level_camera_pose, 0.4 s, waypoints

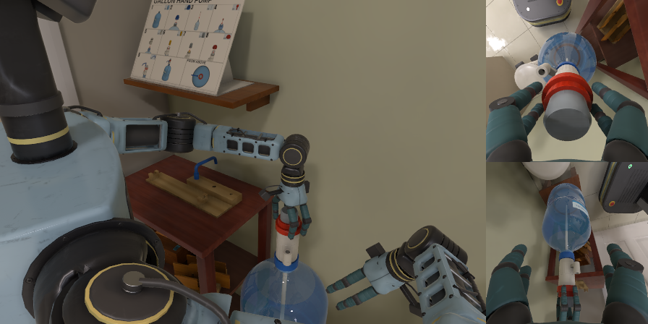R 247 559 483, -31 84 45, -83 0 -56, 112, tips 19 -66 131, 19 66 131, -19 66 131, -19 -66 131. L 121 543 675, 0 100 0, -36 0 93, 70, tips 19 43 130, 19 -43 131, -19 -43 131, -19 43 131. Base. Camera 1453, -1 46 89, 100 1 0
R562640371469584545417500444112t500500500i500500500m500500500r500500500 L530636419500600500464500593070t500500500i500500500m500500500r500500500 B500500500

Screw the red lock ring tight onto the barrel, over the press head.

L530636419500600500463500593046t500483500i500522498m500522498r500478498
